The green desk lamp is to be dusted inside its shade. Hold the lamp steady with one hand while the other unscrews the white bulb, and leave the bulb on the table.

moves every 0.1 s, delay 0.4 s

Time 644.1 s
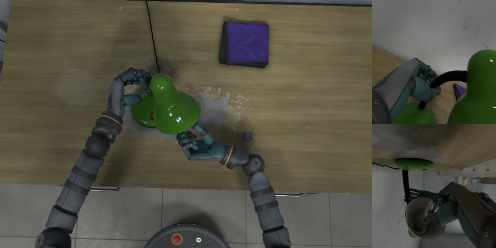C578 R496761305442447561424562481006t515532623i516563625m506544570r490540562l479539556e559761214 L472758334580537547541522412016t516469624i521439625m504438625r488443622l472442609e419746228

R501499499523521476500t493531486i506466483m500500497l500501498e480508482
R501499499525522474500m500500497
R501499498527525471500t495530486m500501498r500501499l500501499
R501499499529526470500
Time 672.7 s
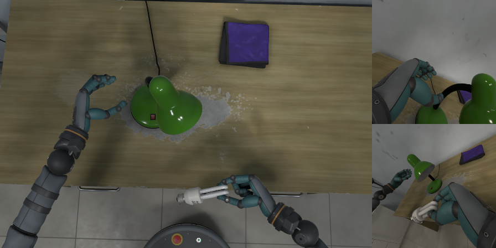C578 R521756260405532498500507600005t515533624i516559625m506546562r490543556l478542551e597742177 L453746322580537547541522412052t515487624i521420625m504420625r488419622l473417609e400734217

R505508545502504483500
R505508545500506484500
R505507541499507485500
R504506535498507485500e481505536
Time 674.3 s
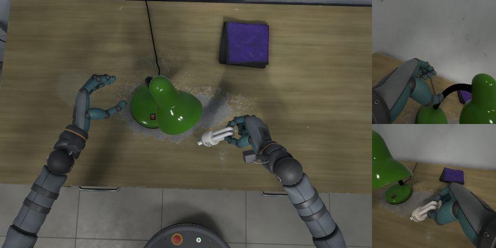C578 R527763299441581506510500599006t516532624i516560625m506546561r490543555l478542550e587745217 L453746323580537547541522412052t515487624i521420625m504420625r488419622l473417609e400734216

R500518499
R509516498t501513496i502489496
R514516498
R514517498
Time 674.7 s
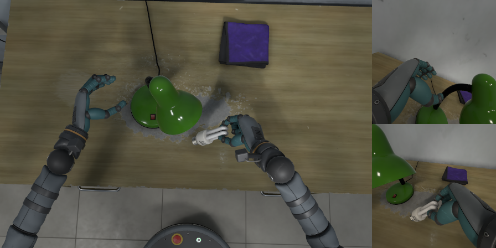C578 R522767300441581506510500599006t516532624i516560625m506546562r490543555l478542551e584747218 L453746323580537547541522412052t515487624i521420625m504420625r488419622l473417609e400734217

R512519497
R510519498
R508519498
R506519498t500511497
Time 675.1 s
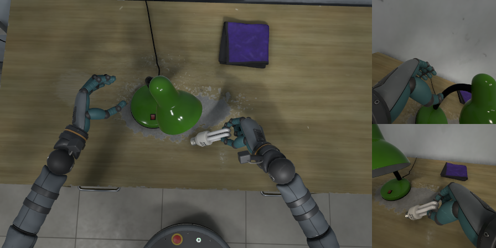C578 R526775300441581506510500599006t517532624i516561625m506546562r490543555l478542551e585748215 L453746322580537547541522412052t515487624i521420625m504420625r488419622l473417609e400734216

R505518498
R503516499e494506498
R501511499500500500500t500506498i501494498
R501505499501500502500t500501500i500501500
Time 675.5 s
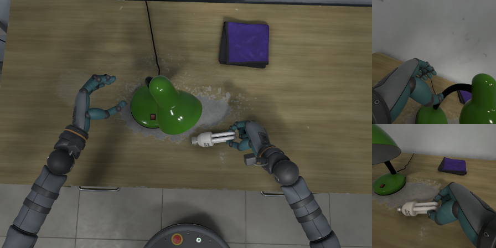C578 R530783299441580506510500599006t517532624i516561625m506546562r490543555l478542551e586748212 L453746323580537547541522412052t515487624i521420625m504420625r488419622l473417609e400734217

Rt500499500
R501500499500500501500t500499500i500502500
R500499500500500500500t500498500i500502500
R500499500500500498500t500497500i500503500
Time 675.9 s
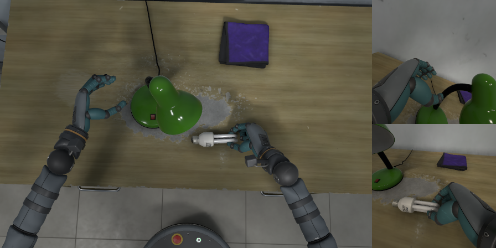C578 R531789299440580506510500599007t516531624i516561625m506546562r490543555l478542551e585750210 L453746323580537547541522412052t515487624i521420625m504420625r488419622l473417609e400734217

R501495499500500497500t500491500i500509500m500499504r500498504l501498502
R505489498t499487500i499512500m500499506l500499502
R510481498r500498507l500499504
R513475497t499494500i499506500m500500506r500499504l500499503
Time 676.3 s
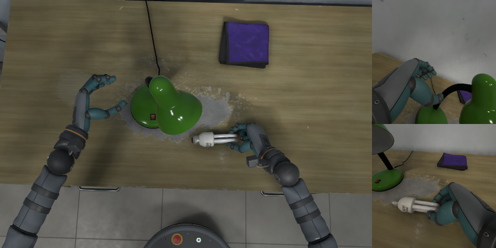C578 R532789300439579506510500600010t516529624i516564625m506546562r490543555l478542551e585750210 L453746323580537547541522412052t515487624i521420625m504420625r488419622l473417609e400734217

R513470498m500500505l501498505
R513467498m500499505r500500502
R513467498l501499503
R512469497r500500502
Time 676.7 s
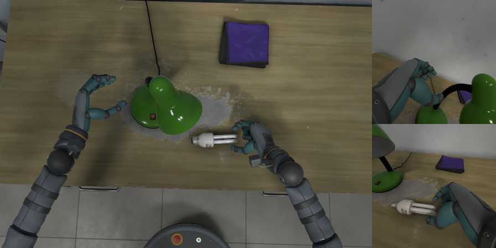C578 R534783299441581506510500599028t515517624i515576625m506545568r490541561l478541554e588748210 L453746323580537547541522412052t515487624i521420625m504420625r488419622l473417609e400734217

R510474498r500500502l500500502
R508479498r500500502l500500501
R505486498
R502494499
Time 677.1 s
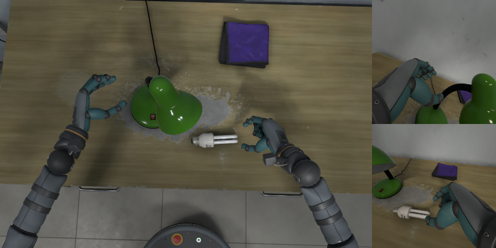C578 R540769299441581506510500599029t515516624i515577625m506544574r490541563l479539558e594742210 L453746323580537547541522412052t515487624i521420625m504420625r488419622l473417609e400734217

hold
hold
hold
hold
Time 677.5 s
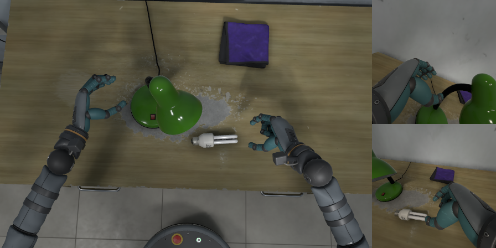C578 R543762298441581506510500600029t515516624i515577625m506543574r490540565l479539560e597738210 L453746323580537547541522412052t515487624i521420625m504420625r488419622l473417609e400734217

hold
hold
hold
hold
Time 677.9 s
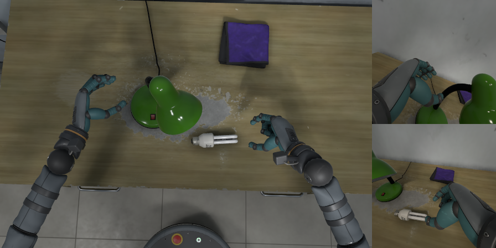C578 R543762298441581506510500600029t515516624i515577625m506543574r490540566l479539560e597737211 L453746323580537547541522412052t515487624i521420625m504420625r488419622l473417609e400734217

hold
hold
hold
hold
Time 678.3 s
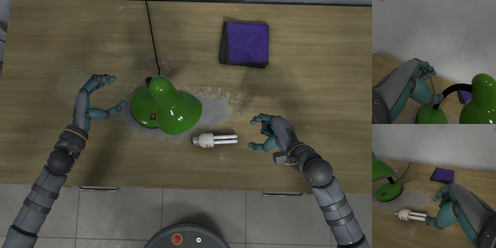C578 R543762298441581506510500600029t515516624i515577625m506543574r490540566l479539560e597737211 L453746323580537547541522412052t515487624i521420625m504420625r488419622l473417609e400734217

done
